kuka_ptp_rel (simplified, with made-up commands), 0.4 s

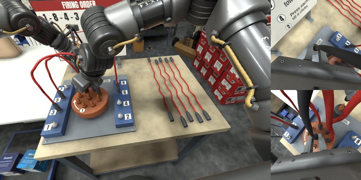R joints 117 -2 -105 104 -50 -5 151, 503 121 155, 35 41 -84, 75 -66 -1, 18. L joints 110 26 -111 78 -46 23 90, 683 122 159, 25 -50 -83, -90 -44 -1, 18. Torso joints 668. Base. Head -10 48. Camera 129 -15 513, 66 -12 -74, -18 -98 0

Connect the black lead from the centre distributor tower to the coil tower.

R: PTP_REL {A1 -0.23, A2 -0.13, A3 -0.67, A4 -0.29, A5 0.67, A6 -0.12, A7 -0.25}
R: GRIP(0.0)
L: PTP_REL {A1 -0.51, A2 -0.12, A3 -0.10, A4 -0.30, A5 0.23, A6 -0.15, A7 -0.24}
L: GRIP(0.3)
